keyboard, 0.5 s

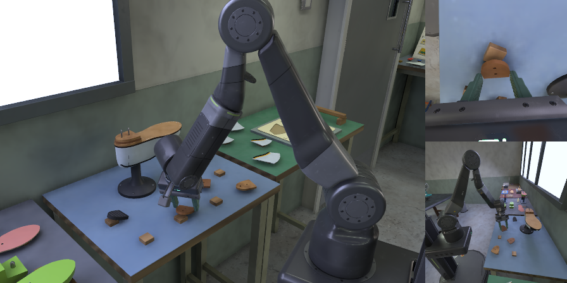R -65 622 909, 11 92 39, -97 1 25, 51. Base. Camera 647, 1 42 91, 100 -2 0

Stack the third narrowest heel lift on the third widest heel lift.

> a27 r94 w22 i5 e8 l2 x3
